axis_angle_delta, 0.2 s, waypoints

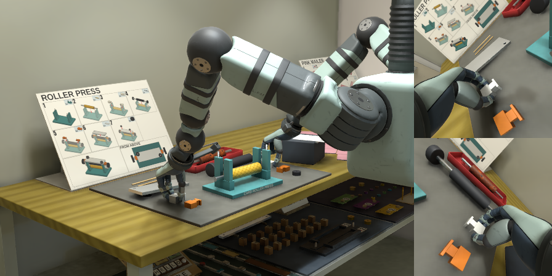R 553 -216 23, 1 14 -99, 100 -2 1, 19, tips 13 23 104, 20 55 105, 5 55 105, -8 34 48. L 549 215 24, -1 -13 -99, -100 1 1, 19, tips 13 -23 104, 20 -55 105, 5 -55 105, -8 -34 49. Base. Camera -460 1219 493, 65 -73 -22, -75 -66 -2

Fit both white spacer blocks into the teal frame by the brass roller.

right position: 0.0 0.0 0.2; gripper: 0.4; thumb: 0.2 1.5 -0.5; index: -0.1 -0.9 -0.3; middle: 0.0 -0.7 -0.3; ring: 0.0 0.1 -0.1
left position: 0.0 0.0 0.2; gripper: 0.5; thumb: 0.1 -1.4 -0.4; index: -0.1 0.7 -0.2; middle: 0.0 0.7 -0.2; ring: 0.0 -0.1 -0.1
base: 0.0 0.0 0.0
